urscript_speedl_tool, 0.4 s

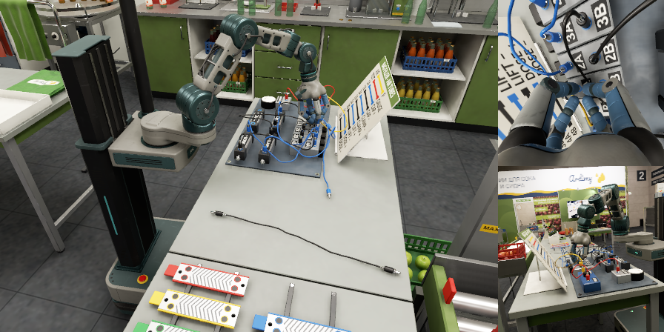R 259 658 1226, 23 96 -16, -16 19 97, 15, tips 0 -18 157, 17 0 156, 0 16 156, -18 0 156. Base. Camera 1584, 0 59 81, 100 1 0

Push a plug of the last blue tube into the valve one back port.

speedl(in_tool([0.000, -0.001, -0.001, 0.00, 0.01, 0.00]), a=5)
rq_move(240)
set_thumb([0.000, 0.003, 0.001])
set_index([0.000, 0.000, 0.000])
set_middle([0.000, -0.003, -0.001])
set_ring([0.005, 0.000, 0.000])
set_base([0.000, 0.000, 0.000])
